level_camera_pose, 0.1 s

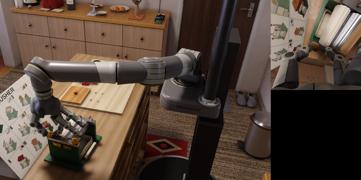R -314 733 827, 0 100 0, 100 0 2, 19, tips 0 -23 176, 30 126 155, 0 19 177, -30 126 155. Base. Camera 877, 2 53 85, 100 -4 0
R421683457500600500600500502019t500500500i500500500m500500500r500500500 B500500500

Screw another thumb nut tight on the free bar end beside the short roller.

R421683457500600500600500502006t500499500i500501500m500501500
